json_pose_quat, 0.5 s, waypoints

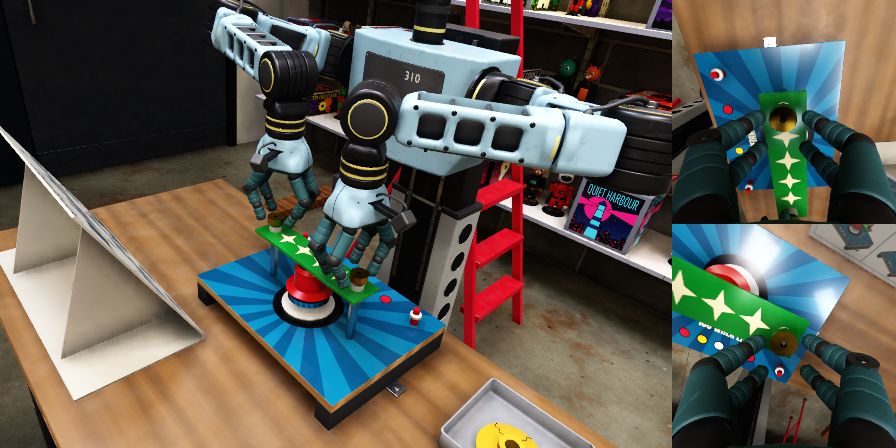R 427 44 167, 0 0 -100, 44 -90 0, 35, tips 19 -25 131, 19 26 131, -19 25 131, -19 -25 131. L 442 222 166, 0 0 -100, 100 -8 0, 35, tips 19 25 131, 19 -26 131, -19 -25 131, -19 25 131. Base. Camera 850 576 534, -63 -60 -49, -73 68 10
{"right": {"position": [0.427, 0.044, 0.167], "rotation": [0.000, -0.974, -0.226, -0.002], "gripper": 0.035, "thumb": [0.019, -0.025, 0.131], "index": [0.019, 0.026, 0.131], "middle": [-0.019, 0.025, 0.131], "ring": [-0.019, -0.025, 0.131]}, "left": {"position": [0.442, 0.222, 0.166], "rotation": [0.001, -0.736, -0.677, 0.001], "gripper": 0.035, "thumb": [0.019, 0.025, 0.131], "index": [0.019, -0.026, 0.131], "middle": [-0.019, -0.025, 0.131], "ring": [-0.019, 0.025, 0.131]}, "base": [0.000, 0.000, 0.000]}

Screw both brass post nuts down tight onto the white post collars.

{"right": {"position": [0.447, 0.033, 0.167], "rotation": [-0.001, -0.643, -0.766, 0.001]}, "left": {"position": [0.461, 0.235, 0.166], "rotation": [0.002, -0.178, -0.984, -0.001]}}
